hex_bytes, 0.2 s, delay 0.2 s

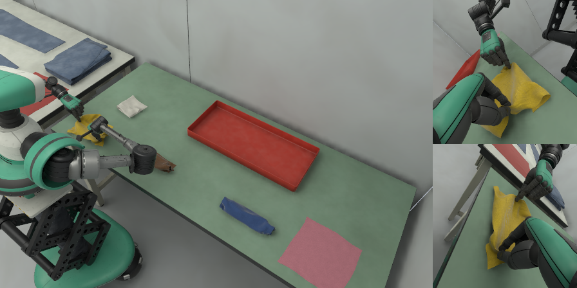R -561 1248 1103, 7 99 9, -67 -2 74, 0, tips 14 40 125, 17 53 126, 6 45 63, -10 43 56, -22 42 51. L -694 1239 1229, 26 95 -19, -78 32 54, 0, tips 12 -43 123, 17 -53 126, 6 -45 63, -10 -43 56, -22 -42 51. Base. Camera 1274, 2 76 65, 100 -3 0

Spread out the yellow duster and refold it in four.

8217E47DC7F67F67B1FFF8008008008008008008008008008008008008008008008267F381D800800800FF5800800800800800800800800800800800800800800800800800800
